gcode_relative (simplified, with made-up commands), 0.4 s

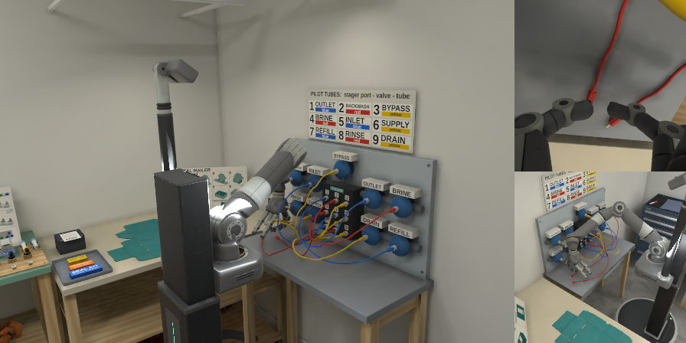R 560 357 53, -5 5 -100, -99 -12 5, 17, tips 0 -21 157, 30 124 156, 0 19 160, -30 125 157. Base. Camera -611 -1155 810, 56 80 -23, 81 -58 -4

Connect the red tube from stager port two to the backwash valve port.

G91 G1 X6.1 Y-12.0 Z-31.3 A-2.8 B-0.8 C8.6 S17.4
